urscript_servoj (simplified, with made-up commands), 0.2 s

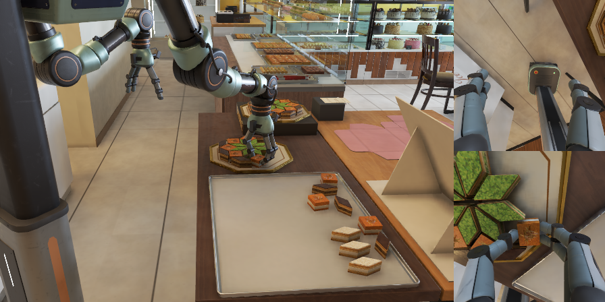R joints 26 -6 50 -5 -76 98, 538 -186 34, 0 0 -100, -8 -100 0, 32, tips 0 -25 145, 12 23 146, -12 24 146. L joints 7 -4 108 -5 -115 89, 437 219 202, 0 0 -100, 0 -100 0, 126, tips 0 75 145, 12 -74 147, -12 -74 147. Torso joints 945. Base. Camera -404 -768 546, 73 55 -41, 60 -80 1
right: servoj([0.4603, -0.0960, 0.8694, -0.0905, -1.3331, 1.7107])
right: rq_move(191)
right: set_thumb([0.000, -0.025, 0.145])
right: set_index([0.012, 0.023, 0.146])
right: set_middle([-0.012, 0.024, 0.146])
left: servoj([0.1171, -0.0743, 1.8886, -0.0812, -2.0060, 1.5454])
left: rq_move(0)
left: set_thumb([0.000, 0.075, 0.145])
left: set_index([0.012, -0.074, 0.147])
left: set_middle([-0.012, -0.074, 0.147])
set_torso([0.945])
set_base([0.000, 0.000, 0.0000])

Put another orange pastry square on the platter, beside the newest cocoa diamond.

right: servoj([0.4304, -0.0982, 0.9779, -0.0924, -1.4116, 1.7020])
right: rq_move(179)
right: set_thumb([0.000, -0.028, 0.145])
right: set_index([0.012, 0.027, 0.146])
right: set_middle([-0.012, 0.028, 0.146])
left: servoj([0.1160, -0.0743, 1.8908, -0.0813, -2.0065, 1.5451])
set_base([0.000, 0.000, 0.0002])
